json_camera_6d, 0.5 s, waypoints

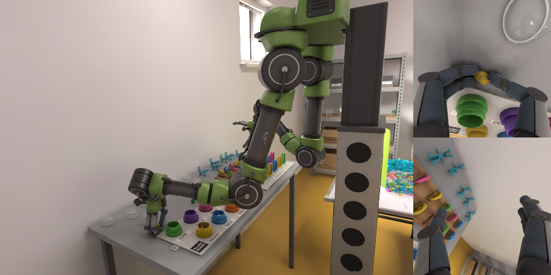R 201 -18 1493, -53 31 79, -33 -93 15, 126, tips 0 -75 146, 12 74 147, -12 74 147. L -182 352 951, 7 98 21, 29 -22 93, 14, tips 0 17 129, 12 -15 131, -12 -14 130. Base. Camera 532, -6 -98 -21
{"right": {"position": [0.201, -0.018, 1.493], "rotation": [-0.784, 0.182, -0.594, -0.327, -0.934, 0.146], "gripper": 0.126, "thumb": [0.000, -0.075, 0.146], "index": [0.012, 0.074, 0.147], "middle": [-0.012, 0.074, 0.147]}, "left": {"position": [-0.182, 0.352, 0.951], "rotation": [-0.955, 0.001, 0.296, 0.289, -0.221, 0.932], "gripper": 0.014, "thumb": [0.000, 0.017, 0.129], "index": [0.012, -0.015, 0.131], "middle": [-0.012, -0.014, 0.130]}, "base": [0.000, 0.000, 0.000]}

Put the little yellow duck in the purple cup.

{"right": {"position": [0.201, -0.018, 1.493], "rotation": [-0.784, 0.181, -0.594, -0.326, -0.934, 0.146], "gripper": 0.126, "thumb": [0.000, -0.075, 0.146], "index": [0.012, 0.074, 0.147], "middle": [-0.012, 0.074, 0.147]}, "left": {"position": [-0.182, 0.326, 0.946], "rotation": [-0.955, 0.001, 0.296, 0.289, -0.220, 0.932], "gripper": 0.000, "thumb": [0.000, 0.014, 0.128], "index": [0.012, -0.013, 0.129], "middle": [-0.012, -0.013, 0.129]}, "base": [0.000, 0.000, 0.000]}
